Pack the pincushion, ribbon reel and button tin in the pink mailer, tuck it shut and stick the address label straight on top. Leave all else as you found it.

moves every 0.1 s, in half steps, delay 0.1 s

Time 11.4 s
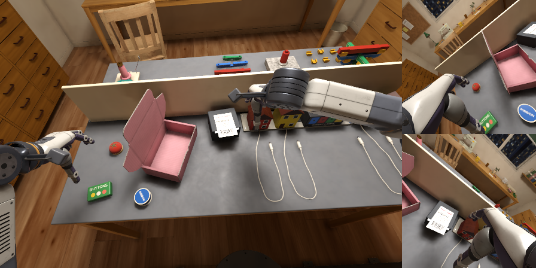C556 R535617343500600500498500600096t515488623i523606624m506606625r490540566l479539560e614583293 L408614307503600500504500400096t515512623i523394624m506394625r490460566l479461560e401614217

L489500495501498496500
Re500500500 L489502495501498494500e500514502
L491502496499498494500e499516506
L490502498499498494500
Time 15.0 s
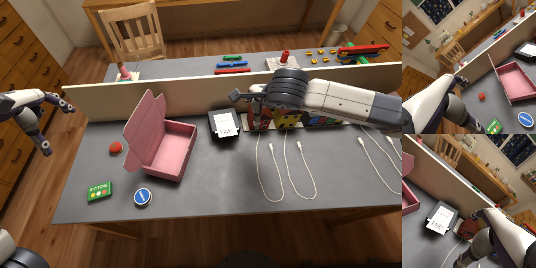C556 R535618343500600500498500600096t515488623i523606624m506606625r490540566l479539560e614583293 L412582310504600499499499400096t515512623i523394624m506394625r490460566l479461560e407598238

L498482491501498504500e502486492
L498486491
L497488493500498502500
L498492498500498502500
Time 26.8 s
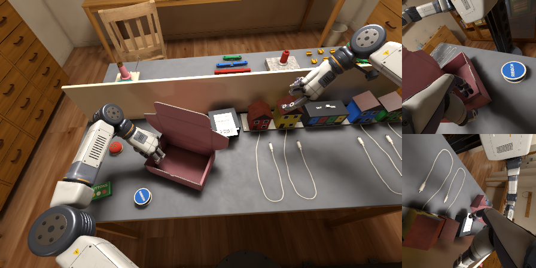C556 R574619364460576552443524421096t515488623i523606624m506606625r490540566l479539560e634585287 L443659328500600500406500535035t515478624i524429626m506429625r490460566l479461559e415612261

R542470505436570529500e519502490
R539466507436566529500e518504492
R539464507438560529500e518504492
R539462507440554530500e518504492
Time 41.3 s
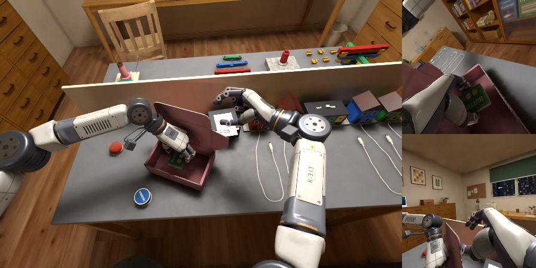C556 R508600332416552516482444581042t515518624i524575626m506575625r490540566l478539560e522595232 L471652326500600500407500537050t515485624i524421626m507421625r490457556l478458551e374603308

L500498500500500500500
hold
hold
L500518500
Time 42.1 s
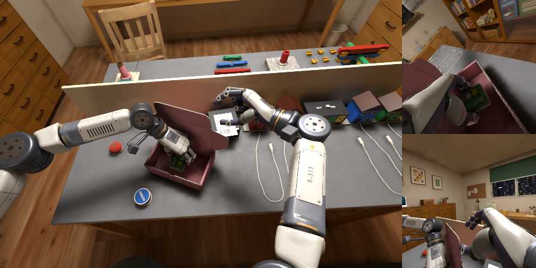C556 R508601332416552516482444581042t515518624i524575626m506575625r490540566l478539560e522595232 L471659326500600500407500537050t515485624i524421626m507421625r490457556l478458551e374606308

L502542500t502483498i499508499m499509499
L500540500t501494500i500503500m500503500
L500534500t500501500i500499500m500499500e502512500
L500520500t500503500i500497500m500497500
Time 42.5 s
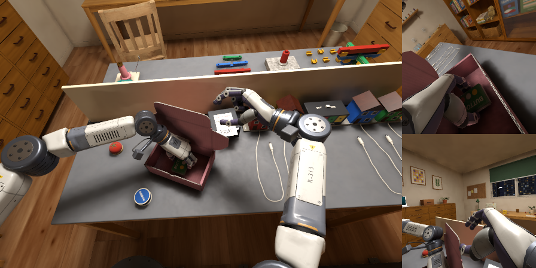C556 R508600332416552516482444581042t515518624i524575626m506575625r490540566l478539560e522595232 L471667326500600500407500536051t515487625i524420626m507420626r490457556l478458551e374611309

Lt500504500i500495500m500495500
Lt500506500i500493500m500493500r500502504l500502504
Li500496500m500496500r500501503l500501503
Lt500502500r500502507l501502506
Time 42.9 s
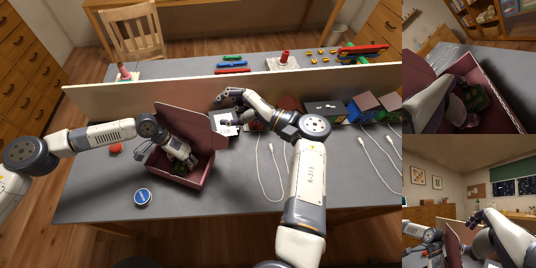C556 R508600332416552516482444581042t515518624i524575626m506575625r490540566l478539560e522595232 L471669326500600500407500536063t515492625i524414626m507414626r490458558l478459553e374612309

Lr500501504l501500503
L500496500r500500504l500500503
L500476500r500500502l500500502
L500454500t500504500i500496500m500496500r500500502
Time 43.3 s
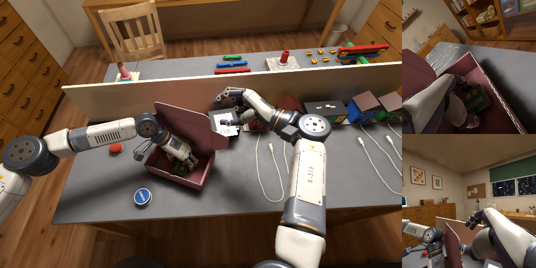C556 R508600332416552516482444581042t515518624i524575626m506575625r490540566l478539560e522595232 L471668326500600500407500536064t515493625i524414626m507413626r490459563l478460557e374611309

L500444500
L498444500r500500501l501500501
L489456504504496501500r500501501
L474468506510490502500e464456504
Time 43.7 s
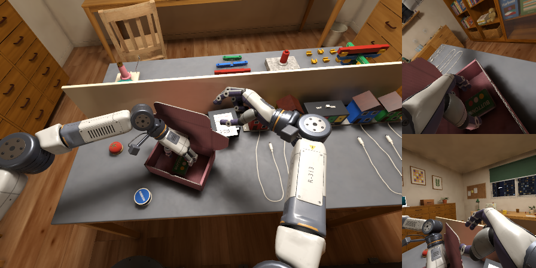C556 R508600332416552516482444581042t515518624i524575626m506575625r490540566l478539560e522595232 L471657326500600500407500535072t515496625i524410626m507410626r490459565l479460559e374607309

L448476511512482503500r500501501l500501501e437446508
L426472518512476503500e416440508
L406472524512470503500e403436503
L398472524511468505500
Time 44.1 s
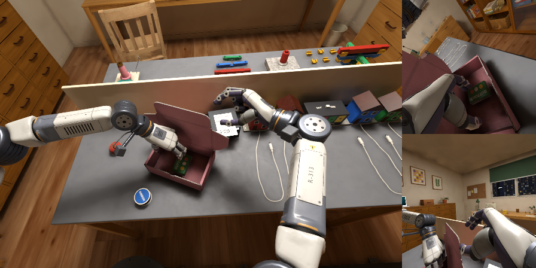C556 R508600332416552516482444581042t515518624i524575626m506575625r490540566l478539560e522595232 L459651329498600509402496522072t515497625i524410626m507410626r490460566l479461560e362596310

L398476526509466504500
L404480526508466502500e412446480
L402490527509466498500e413450475
L399498531511464496500
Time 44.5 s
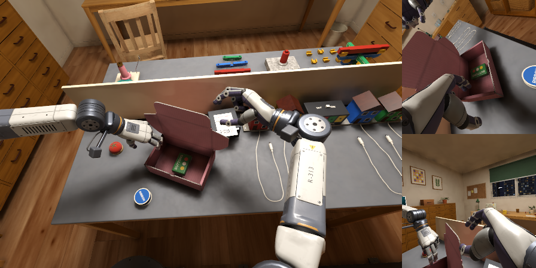C556 R508600332416552516482444581042t515518624i524575626m506575625r490540566l478539560e522595232 L438647335494599515400494496072t515497625i524410626m507410626r490460566l479461560e342584308

L395502532511464498500
L393500531508464500500
L395502530508464500500e415508479
L401504529510466500500e418526484
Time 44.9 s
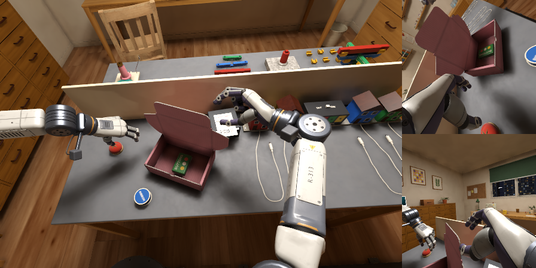C556 R508600332416552516482444581042t515518624i524575626m506575625r490540566l478539560e522595232 L415647342491598520405497470072t515497625i524410626m507410626r490460566l479461560e323577302

L416506526510468502500e435526488
L438510519508472502500e455522490
L467518509504482501500e478516497
L489524504502492500500e493514503
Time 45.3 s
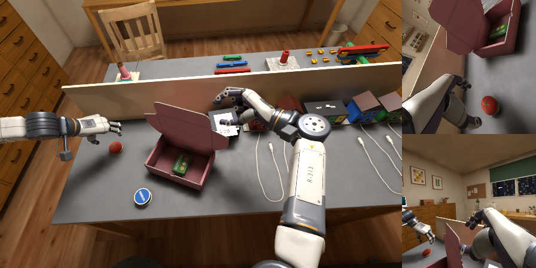C556 R508600332416552516482444581042t515518624i524575626m506575625r490540566l478539560e522595232 L399648347487596523413500450072t515497625i524410626m507410626r490460566l479461560e309582299

L500518502
L500510500
hold
hold
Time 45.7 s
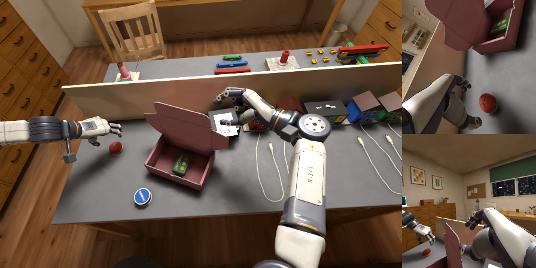C556 R508601332416552516482444581042t515518624i524575626m506575625r490540566l478539560e522595232 L399652348486596523414500449072t515497625i524410626m507410626r490460566l479461560e308584300

hold
hold
L500516500
L500532500
L500544500
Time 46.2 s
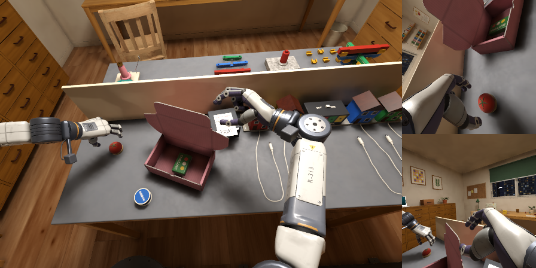C556 R508600332416552516482444581042t515518624i524575626m506575625r490540566l478539560e522595232 L399654348486596524414500449072t515497625i524410626m507410626r490460566l479461560e308584300

L500546500
L500546498e497538514
L500546498t500496500i500504500m500505500
L498542500
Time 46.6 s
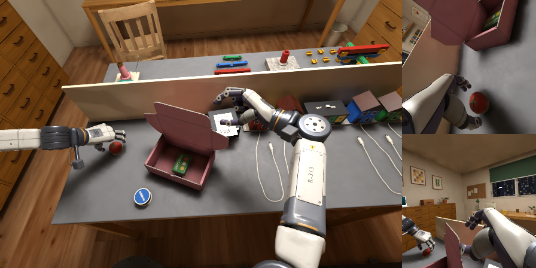C556 R508600332416552516482444581042t515518624i524575626m506575625r490540566l478539560e522595232 L399663347486596523414500449072t515497625i524410626m507410626r490460566l479461560e308590303

L500534498t500496500i500504500m500505500
L500520498t500496500i500504500m500505500
Lt500496500i500504500m500505500
Lt500496500i500504500m500505500
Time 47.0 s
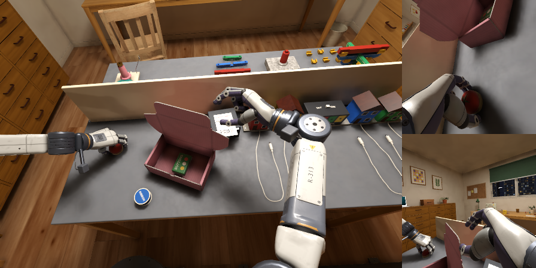C556 R508600332416552516482444581042t515518624i524575626m506575625r490540566l478539560e522595232 L399669347486596524414500449061t515492625i524416626m507417626r490460566l479461560e309594304

L500500500500498500500t500496500i500504500m500505500
Lt500496500i500505500m500505500
Lt500496500i500505500m500506500
Lt500501500i500505500m500501500
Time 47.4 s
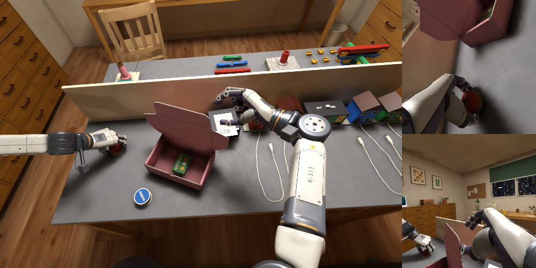C556 R508600332416552516482444581042t515518624i524575626m506575625r490540566l478539560e522595232 L399669347486596523415500448051t515488625i524421626m507422626r490460566l479461560e309594304

Li500502500
Lt500491499i499503499m500504498r500500499l500499499
Lt501481498i499507499m499509498r500500497l501500497
Lt502476496i499510498m499511497l501500497
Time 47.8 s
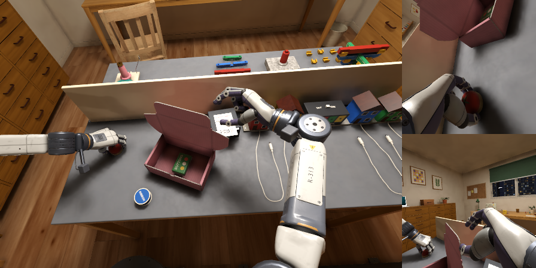C556 R508600332416552516482444581042t515518624i524575626m506575625r490540566l478539560e522595232 L399669347486596523415500448049t515487624i524423625m506424625r490460565l479461559e309594304

Lr500500497l501499497
L500496500t501477496i499512498m500512497r500500497l501500497
L500482500r500500497l501500498
L502466498r500500497l500500498
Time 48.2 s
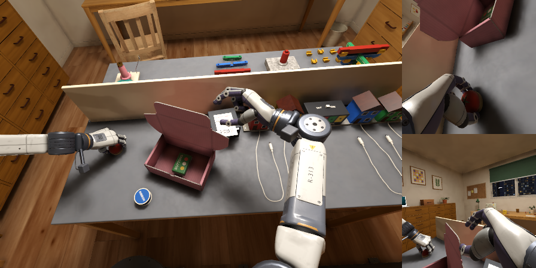C556 R508600332416552516482444581042t515518624i524575626m506575625r490540566l478539560e522595232 L399668347486596523415500448047t515486624i524423625m506425625r490460561l479461555e309594304

L515464495500496500500
L532468493500488500500r500499497l500500498
L556468488498482502500e562472516
L578464482498478502500l500499498e586462517
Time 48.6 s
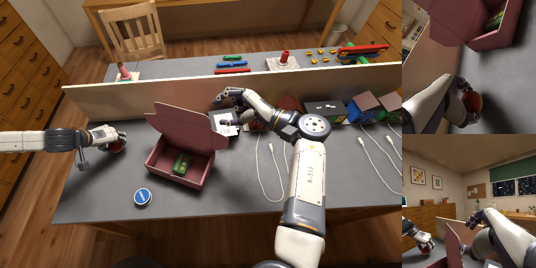C556 R508600332416552516481444581042t515518624i524575626m506575625r490540566l478539560e522595232 L405661346484596522419499442047t515486624i524424625m506425625r491460558l479461553e315589305

L595460476498474502500e607458516
L602460474498470502500r499499499
L606460474498470502500
L604464474498470502500r500499499l500499499e624474495
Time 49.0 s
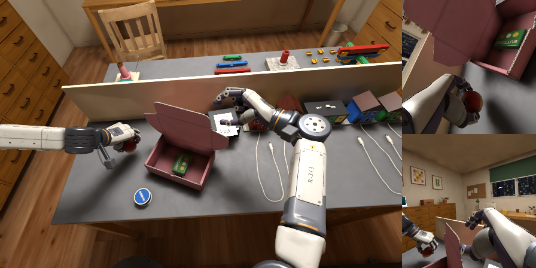C556 R508600332416552516482444581042t515518624i524575626m506575625r490540566l478539560e522595232 L425652340479596516432497427047t515486624i524424625m506425625r490459557l478459552e338582307

L607466471500468502500e628478486
L605474468502468500500e628486477
L595492470502470498500r499498499e618500475
L582508473504472499500e606510474
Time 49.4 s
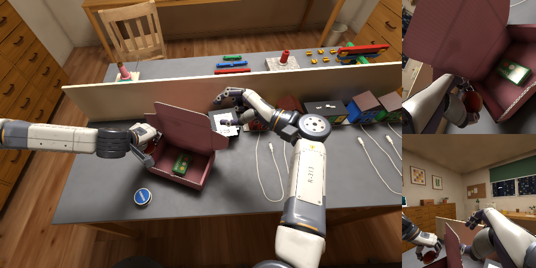C556 R508601332416552516481444581042t515518624i524575626m506575625r490540566l478539560e522595232 L444647334476596511448497414047t515486624i524424625m506425625r490458556l478459551e359579304

L557518482504480499500
L538518488504486499500e551522491
L517512496504492499500e524524501
L509506498e509520506
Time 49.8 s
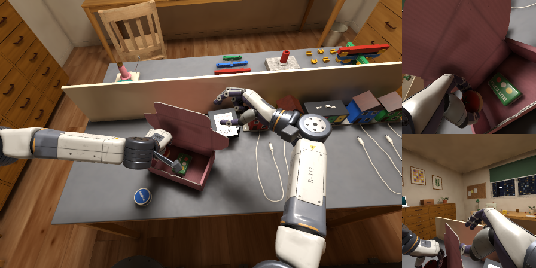C556 R508601332416552516482444581042t515518624i524575626m506575625r490540566l478539560e522595232 L456650330475596510461499408047t515486624i524424625m506425625r490457556l478458551e376582300

hold
hold
hold
L500516500e500520508
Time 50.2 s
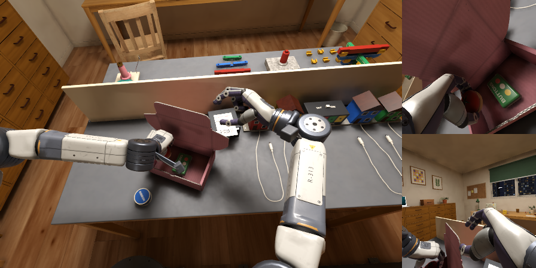C556 R508600332416552516481444581042t515518624i524575626m506575625r490540566l478539560e522595232 L456651330475596511461500408047t515486624i524424625m506425625r490457556l478458551e377585301

L500534500e498538516
L498544502e500552520
L500542502e498550518
L500544500e501542513
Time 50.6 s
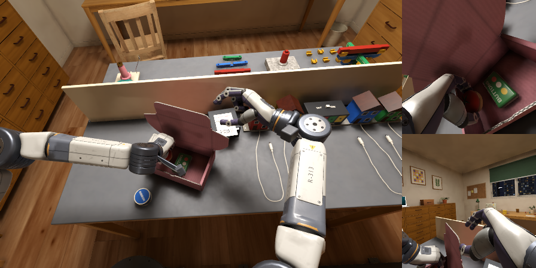C556 R508601332416552516482444581042t515518624i524575626m506575625r490540566l478539560e522595232 L456657330475596511461500408047t515486624i524424625m506425625r490457556l478458551e376591304

L500542498500500500500t501483498i499509499m500509498
L500540498t500494500i500503500m500503500e505534507
L500536500t500501500i500499500m500499500e500542510
L500522500t500503500i500497500m500497500e501528506
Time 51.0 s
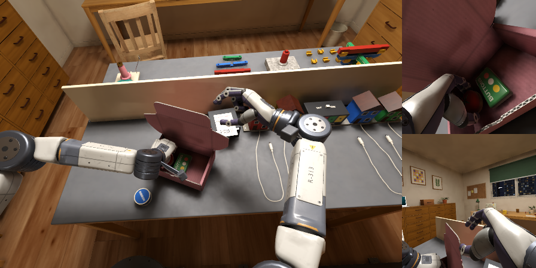C556 R508600332416552516482444581042t515518624i524575626m506575625r490540566l478539560e522595232 L456666330475596511461500408049t515487625i524423626m506424626r490457556l478458551e377599306

Lt500504500i500495500m500495500e502512502
L500500500t500507500i500491500m500489500r500502504l500501504
Lt500504500i499493500m500492500l500501503
Lr500502507l501502506
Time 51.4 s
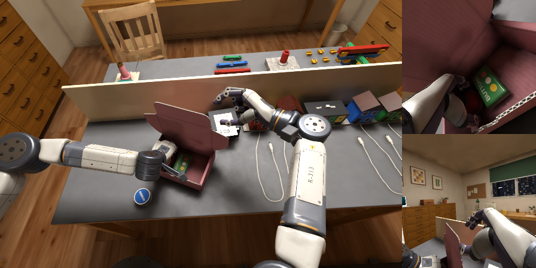C556 R508600332416552516482444581042t515518624i524575626m506575625r490540566l478539560e522595232 L456668330475596511461500408062t515493625i524416626m506416626r490458558l478459553e377603307

Lr500500504l501501503
Lt500499500r500500502l500500503
Lr500500502l500500502
L500496500
L500476500r500500502
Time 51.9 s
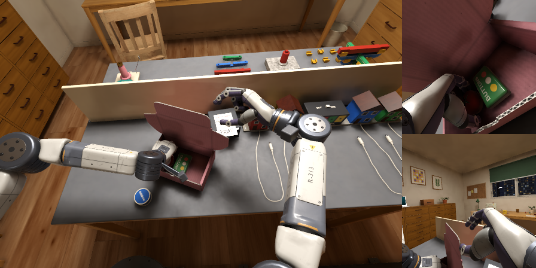C556 R508600332416552516482444581042t515518624i524575626m506575625r490540566l478539560e522595232 L456668330475596511461500408064t515493625i523414625m506413626r490459563l478460558e377603307

L500456500t500505500i500495500m500495500r500500502l501500501
L500440500
L498436498l501500501
L492438488499504494500e473462500
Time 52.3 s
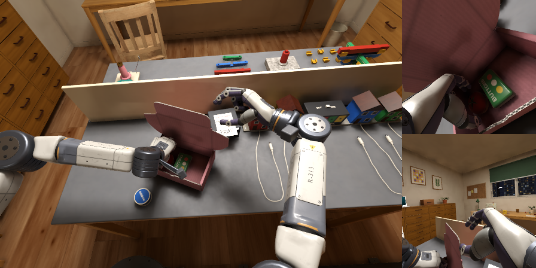C556 R508600332416552516482444581042t515518624i524575626m506575625r490540566l478539560e522595232 L456660330475596511461500408071t515496625i523410626m506410626r490459565l479461559e376600307

L484446472498510489500
L471456448497510487500
L459468425496508489500r500501500
L452482411496504491500e450476505
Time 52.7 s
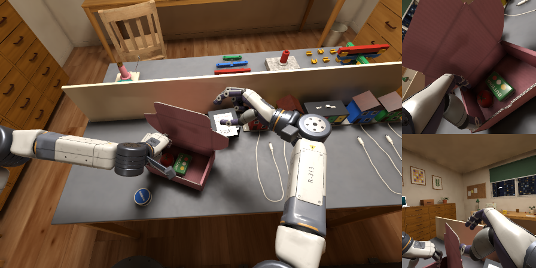C556 R508600332416552516482444581042t515518624i524575626m506575625r490540566l478539560e522595232 L453649325482598511457502410074t515498625i523409625m506409626r490459566l479461560e368593308

L450490405495502493500
L449498407492502492500
L452504413490502490500
L459512434489504487500
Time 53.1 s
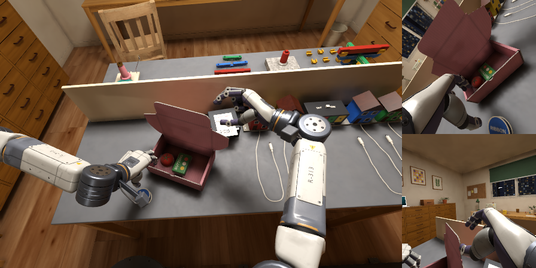C556 R508600332416552516482444581042t515518624i524575626m506575625r490540566l478539560e522595232 L443646305489599508454502411074t515498625i523409625m506409626r490460566l479461560e358589309

L471518455489504485500
L485526476490502488500e474518508
L494528490493502492500
L500520498
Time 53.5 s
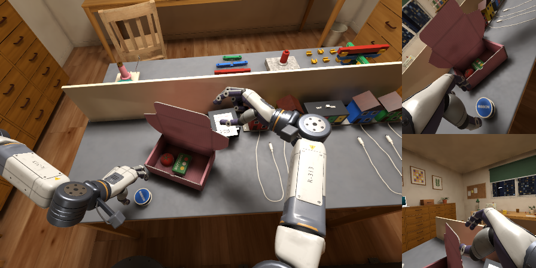C556 R508600332416552516482444581042t515518624i524575626m506575625r490540566l478539560e522595232 L436649295499600502452501412074t515498625i523409625m506409626r490460566l479461560e351592311

L500510500
L500504500
hold
hold
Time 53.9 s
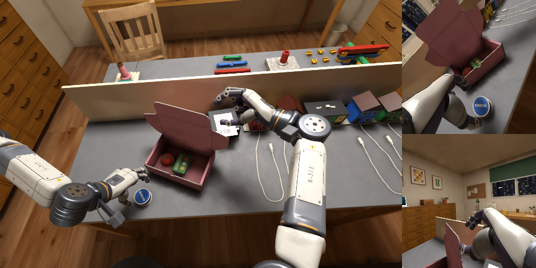C556 R508600332416552516482444581042t515518624i524575626m506575625r490540566l478539560e522595232 L436652294500600500452500412074t515498625i523409625m506409626r490460566l479461560e350594311

hold
L500516500
L500534500
L500544500
L500546500
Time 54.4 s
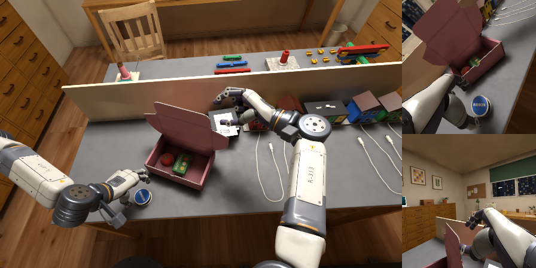C556 R508600332416552516482444581042t515518624i524575626m506575625r490540566l478539560e522595232 L436656294500600500452500412074t515498625i523409625m506409626r490460566l479461560e351596312

L500546498
L500544498t500496500i500504500m500505500
L500540500
L500536500t500496500i500504500m500505500e503514503
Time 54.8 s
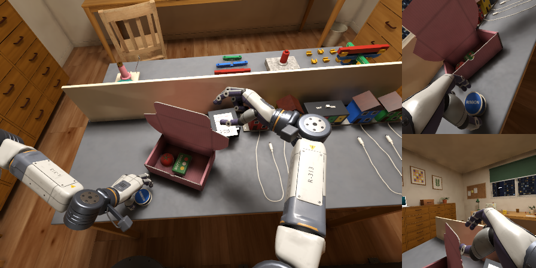C556 R508600332416552516482444581042t515518624i524575626m506575625r490540566l478539560e522595232 L436665294500600500452500412073t515497625i523410625m506410626r490460566l479461560e352602313

L500520500t500496500i500504500m500505500
Li500505500m500505500
Lt500496500i500505500m500505500
Lt500496500i500505500m500505500
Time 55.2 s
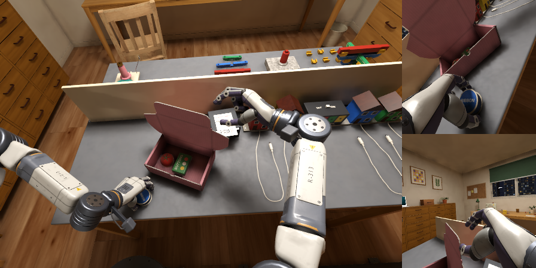C556 R508600332416552516482444581042t515518624i524575626m506575625r490540566l478539560e522595232 L436670294500600500452500412061t515492625i523415625m506417626r490460566l479461560e353604313

Lt500496500i500505500m500505500
Lt500496500i500505500m500506500
Lt500496500i500505500m500506500
Lt500496500i500505500m500506500
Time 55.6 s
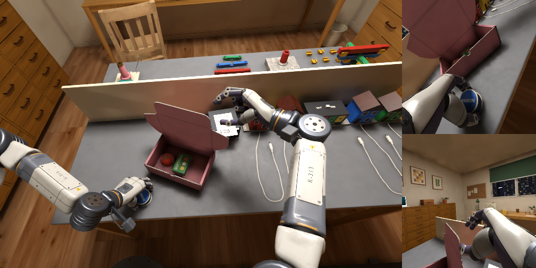C556 R508600332416552516482444581042t515518624i524575626m506575625r490540566l478539560e522595232 L436670294500600500452500412050t515488625i523422626m506423626r490460566l479461560e353604313

Lt500501500i500505500m500500499
Lt500499500i500501500m500502499
Lt500491499i500503499m500505498r500500499l500500499
Lt501481498i500506499m500509498r500500497l500500497
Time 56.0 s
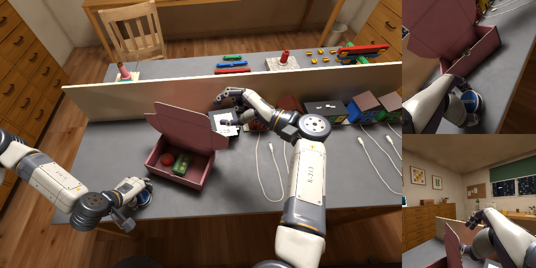C556 R508600332416552516482444581042t515518624i524575626m506575625r490540566l478539560e522595232 L436670294500600500452500412049t515489625i523426626m506425625r490460566l479461560e353604313

Lt502476496i499510498m500511497
Lm500512497r500500497l501500497
R500502500500502500500 L500498500t501477496i499512498m500513497r500500497l501499498
R507512497502508498500 L500482500t501478496l501499498
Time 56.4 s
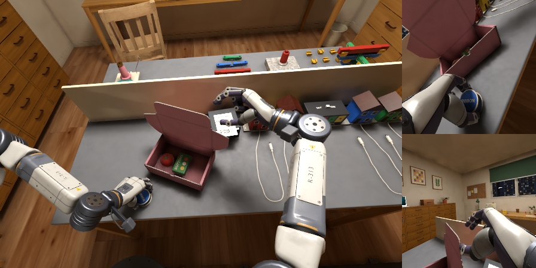C556 R508600332416552516482444581042t515518624i524575626m506575625r490540566l478539560e522595232 L436670294500600500452500412045t515485624i524426625m506425625r490460563l479461556e353604313

R513524495505514495500 L502464502498500498500r500500497l500500498
R515532495505516495500 L511456507497498495500
R512534501 L524456512495496495500i498511498r500499497l500500498
R503532507500498502500 L544452522495496495500
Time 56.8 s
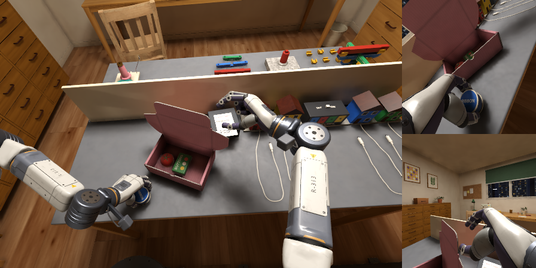C556 R510605332419553524487443581042t515518624i524575626m506575625r490540566l478539560e525596227 L437664295502600499452500412045t515486625i524426625m506426626r490460559l479460554e352601313

R495526511495486503500 L561448530497498495500
R486522509495484503500 L574448535r500499499l500499498e546474488
R480516506498490502500 L580450536500498500500
R485508501 L583460539
